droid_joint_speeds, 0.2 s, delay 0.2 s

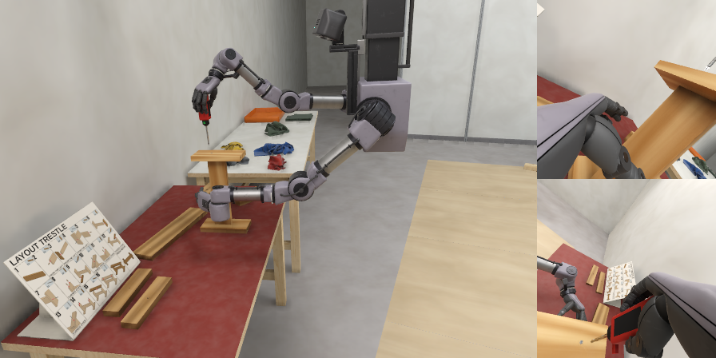R joints 88 -18 47 23 -100 -38, 690 4 549, 15 -1 -99, 43 90 6, 31, tips -6 21 121, 22 64 124, 5 71 125, -14 79 121, -32 66 109. L joints 43 4 47 87 -61 -7, 686 61 202, -10 -98 -17, -99 11 -8, 96, tips 15 12 123, 26 -105 125, 5 -106 126, -16 -106 121, -40 -101 104. Torso joints 494. Base. Camera 213 1514 801, 15 -93 -34, -99 -14 -6

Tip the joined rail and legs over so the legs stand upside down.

[0.00, 0.00, 0.00, 0.00, 0.00, 0.00, 0.83, 0.000, 0.000, 0.000, 0.000, 0.000, 0.000, 0.000, 0.000, 0.000, 0.000, 0.000, 0.000, 0.000, 0.000, 0.000, -0.17, -0.04, 0.15, 0.11, 0.16, 0.12, 0.00, 0.000, 0.000, 0.000, 0.000, 0.000, 0.000, 0.000, 0.000, 0.000, 0.000, 0.000, 0.000, 0.000, 0.000, 0.000, 0.000, 0.000, 0.000, 0.00]
